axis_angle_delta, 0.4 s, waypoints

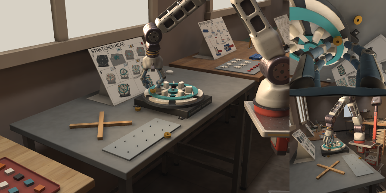R 842 -47 116, 1 -23 -97, 100 7 0, 32, tips 18 -24 147, 18 24 147, -18 23 146, -18 -24 147. Base. Camera 770 1427 584, 7 -94 -34, -100 -7 -2

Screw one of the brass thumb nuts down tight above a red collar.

position: 1.1 0.6 0.1; rotation: 0.00 -0.01 1.00 48.4; gripper: 3.2; thumb: 0.0 -0.1 -0.1; index: 0.0 0.0 0.0; middle: 0.0 0.0 0.0; ring: 0.0 0.0 0.0
base: 0.0 0.0 0.0
